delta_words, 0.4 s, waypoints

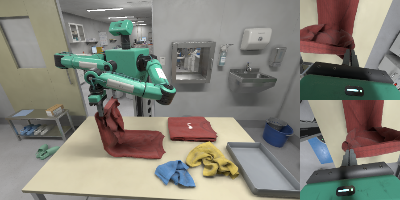R -259 369 879, 1 100 0, -7 0 -100, 3. L -277 369 644, 0 100 0, -8 0 -100, 4. Base. Camera 679, -2 42 91, 100 4 0

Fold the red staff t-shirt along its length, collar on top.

R right 20 near 1 tipaway 0 close 3 L right 21 up 1 near 2 ccw 1 close 4 B507486497
